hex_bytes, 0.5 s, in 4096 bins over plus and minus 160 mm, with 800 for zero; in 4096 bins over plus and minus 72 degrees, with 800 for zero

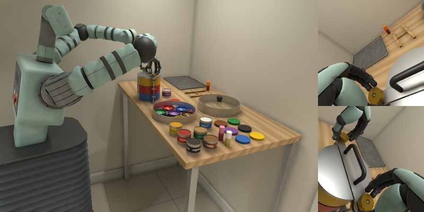R -19 333 1250, 1 100 2, 59 -2 81, 34, tips 12 16 104, 20 62 105, 5 62 105. L -76 333 1395, 0 100 -2, -73 -1 -69, 34, tips 13 -16 104, 20 -62 105, 6 -63 106. Base. Camera 503, 1 38 92, 100 -3 0

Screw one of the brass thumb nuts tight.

7EE8017FC7F880255795A8008008008008008008008008008158067F780E80455594B800800800800800800800800800800800800
